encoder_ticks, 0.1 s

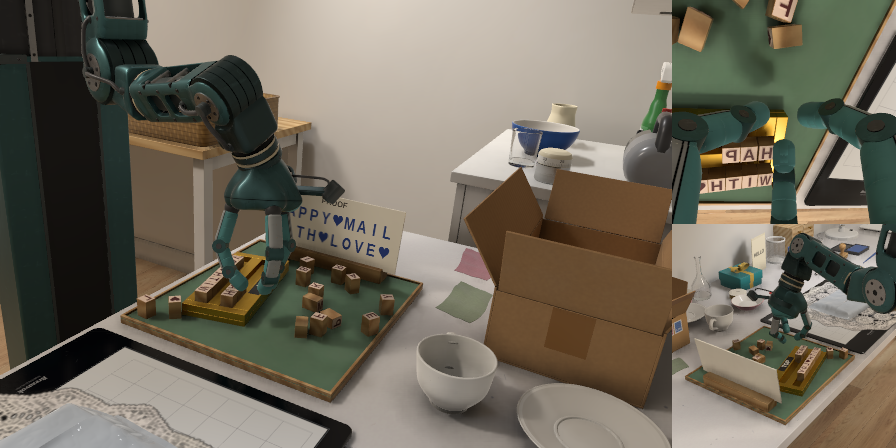R joints 4 3 97 29 -95 80, 434 4 70, 20 -19 -96, 9 -97 21, 26, tips 0 -21 152, 18 10 152, -19 11 153. Torso joints 753. Base. Camera 923 -443 399, -60 72 -35, 75 65 8
2089,2080,3150,2377,969,2961,26,0,-21,152,18,10,152,-19,11,153,753,0,0,2048

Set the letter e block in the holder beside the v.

2042,2150,3066,2329,873,2781,27,0,-21,152,18,10,152,-20,12,153,753,0,0,2048
